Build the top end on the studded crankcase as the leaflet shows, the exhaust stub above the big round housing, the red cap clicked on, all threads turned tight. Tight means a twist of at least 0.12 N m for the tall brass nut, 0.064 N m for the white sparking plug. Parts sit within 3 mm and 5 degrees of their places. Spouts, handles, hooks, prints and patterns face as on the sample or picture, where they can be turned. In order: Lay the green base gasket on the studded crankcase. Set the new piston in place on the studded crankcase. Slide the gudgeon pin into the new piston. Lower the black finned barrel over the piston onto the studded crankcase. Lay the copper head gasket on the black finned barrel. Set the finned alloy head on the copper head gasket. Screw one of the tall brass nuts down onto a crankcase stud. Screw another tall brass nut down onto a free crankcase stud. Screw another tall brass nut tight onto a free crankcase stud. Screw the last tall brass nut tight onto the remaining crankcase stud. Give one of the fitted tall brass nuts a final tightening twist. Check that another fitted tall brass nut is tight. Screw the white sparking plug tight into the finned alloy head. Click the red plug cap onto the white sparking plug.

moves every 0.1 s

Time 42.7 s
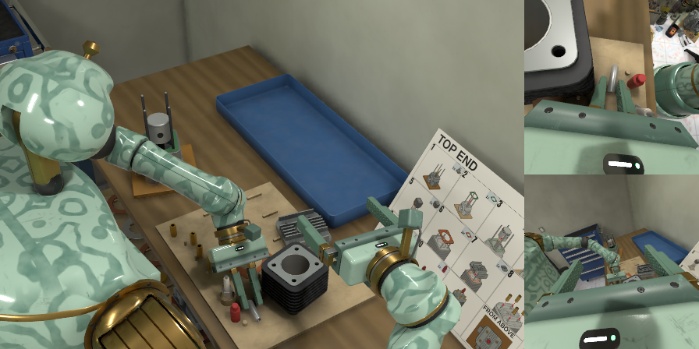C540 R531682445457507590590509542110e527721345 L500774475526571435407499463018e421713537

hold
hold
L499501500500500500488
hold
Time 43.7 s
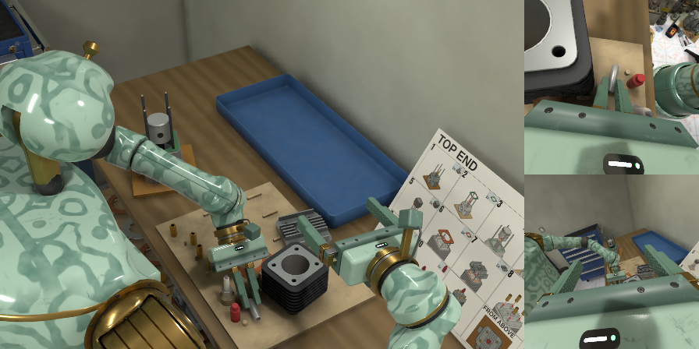C540 R531682445457507590590509542110e527721345 L500772475526571435407500462012e421713537

L500470500
L498466502502502499500
L492463510510511493500
L486464519519522488500
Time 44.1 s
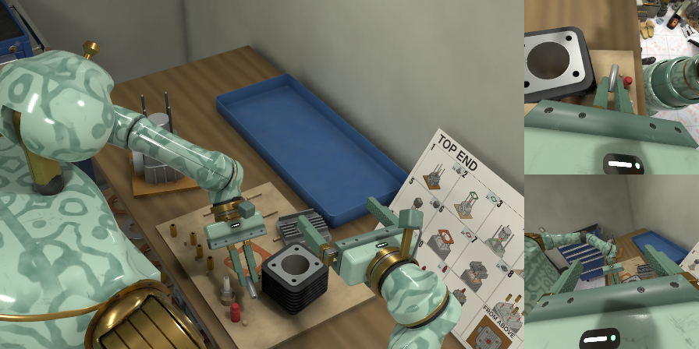C540 R531682445457507590590509542110e527721345 L497757478525576439404510473012e420705542

L482467525524528486500
L481470528525530486500
L480474530525532488500
L479479531524533490500
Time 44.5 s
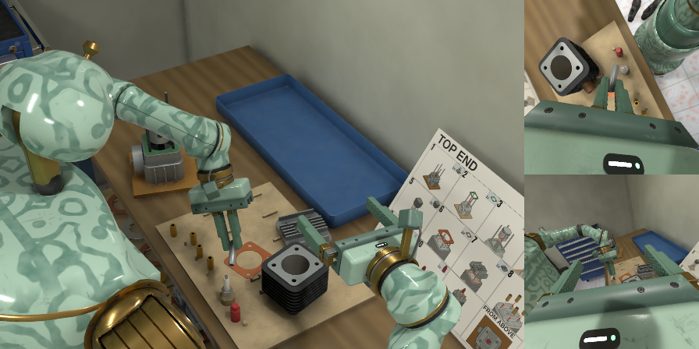C540 R531682445457507590590509542110e527721345 L489746490519590460408531524012e416692547

L478482532524534492500
L478484533524535494500
L477486535523536497500
L477489535522537500500
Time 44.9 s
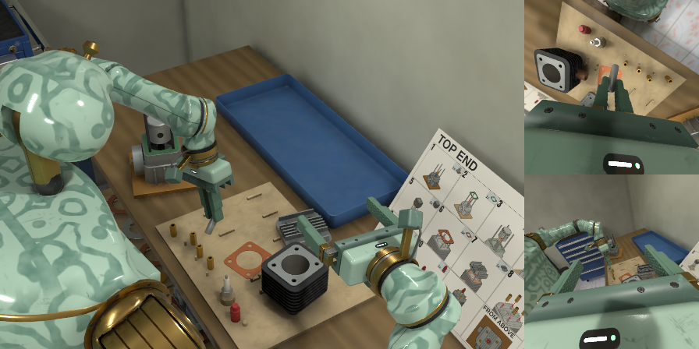C540 R531682445457507590590509542110e527721345 L480739505513598483436521574012e411683549

L477492535521537502500
L477493536520537504500
L478495536520537506500
L478497536520537508500
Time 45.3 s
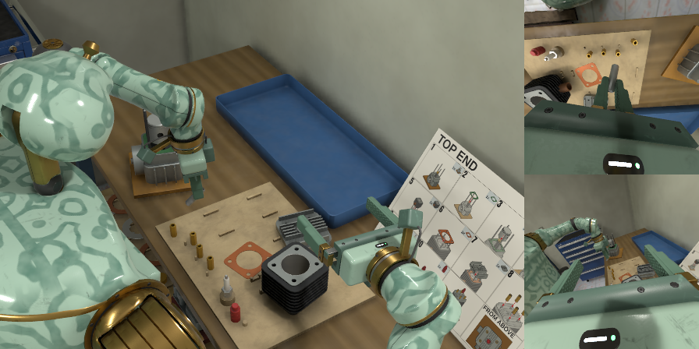C540 R531682445457507590590509542110e527721345 L471737520506599508485493599012e405679550

L478499536518537511500
L479500536517536514500
L479501537517536516500
L480502536516535517500e489507500
